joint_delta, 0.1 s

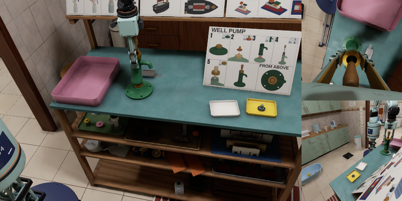R joints -47 43 104 0 34 35, 559 561 198, 0 0 -100, -20 98 0, 55. Torso joints 279. Base. Camera 981 -469 935, -25 69 -67, 96 25 -11

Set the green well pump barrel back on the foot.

R500500500496496503490 B500500500
